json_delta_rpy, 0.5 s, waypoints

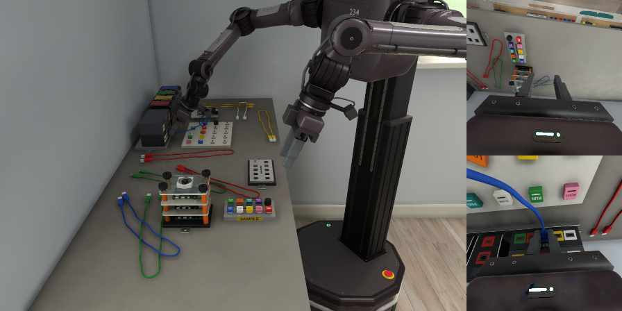R 596 -431 45, 48 -28 -83, 50 87 0, 15. L 555 293 249, 34 -17 -93, 47 88 1, 40. Base. Camera 990 882 640, -40 -79 -47, -88 47 -3

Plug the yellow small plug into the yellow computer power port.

{"right": {"position": {"x": -1.7, "y": 0.5, "z": 1.1}, "rotation": {"roll": -0.1, "pitch": 0.0, "yaw": -0.1}, "grip": 0.27}, "left": {"position": {"x": 0.0, "y": 0.1, "z": -0.2}}}
